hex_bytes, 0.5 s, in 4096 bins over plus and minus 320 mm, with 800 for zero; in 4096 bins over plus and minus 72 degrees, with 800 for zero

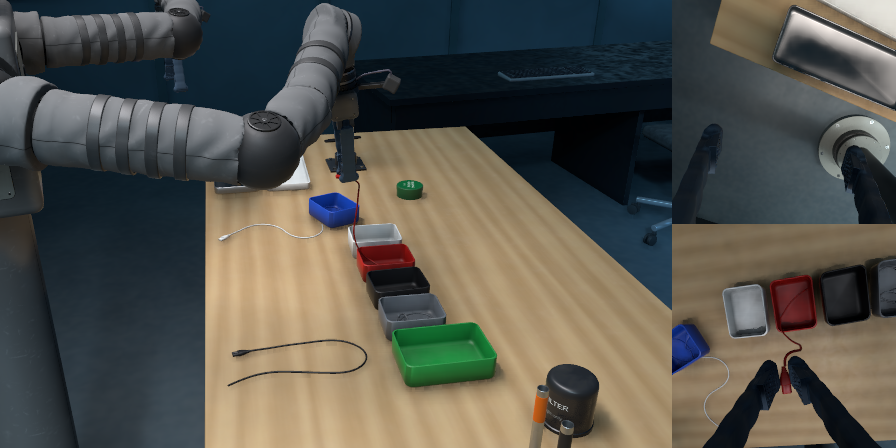R 17 450 1189, 10 99 10, 18 8 -98, 10. L -415 430 1799, 0 100 0, 38 0 -92, 124. Camera 656, 0 42 91, 100 1 0

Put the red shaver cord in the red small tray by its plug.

A4E8B79B1800800800ED07FF800800800800800000
